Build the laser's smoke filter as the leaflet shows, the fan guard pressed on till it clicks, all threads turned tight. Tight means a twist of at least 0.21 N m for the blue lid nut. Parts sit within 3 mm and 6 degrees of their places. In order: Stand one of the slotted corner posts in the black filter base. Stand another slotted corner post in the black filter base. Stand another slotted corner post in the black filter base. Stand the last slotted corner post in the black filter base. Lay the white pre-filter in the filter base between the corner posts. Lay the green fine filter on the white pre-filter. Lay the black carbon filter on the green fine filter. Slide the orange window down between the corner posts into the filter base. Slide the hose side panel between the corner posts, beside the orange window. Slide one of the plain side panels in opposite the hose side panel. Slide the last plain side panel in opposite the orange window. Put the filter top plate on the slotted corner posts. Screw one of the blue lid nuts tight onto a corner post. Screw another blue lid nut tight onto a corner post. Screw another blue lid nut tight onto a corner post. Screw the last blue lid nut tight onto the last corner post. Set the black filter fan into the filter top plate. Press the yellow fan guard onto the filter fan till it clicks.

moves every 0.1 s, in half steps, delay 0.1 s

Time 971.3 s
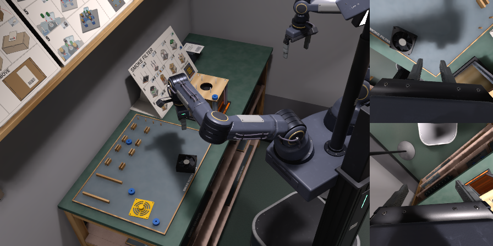C544 R609759616500600500414500449110e682690587 L478801549501600501474500597039e513734479

L451516442499464503500e507508478
L452516444501464502503
L452518444500462500500
L451518442500462500500
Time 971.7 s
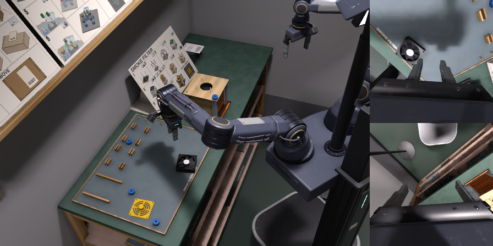C544 R609758616500600500414500448110e682690587 L467805537500600501449500586039e514736475

L451518442498464501500
L451518442498462501500e497520490
L452516444500464500500e495522491
L450518440500462500500e494522494
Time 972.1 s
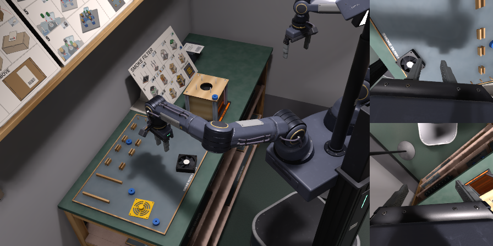C544 R609758616500600500414500449110e682690587 L456809525501600500428500569042e514740473

L451516442498462501500e493520499
L454518443499464503500e489522501
L452516444501464502500e489526501
L452518444500464500500
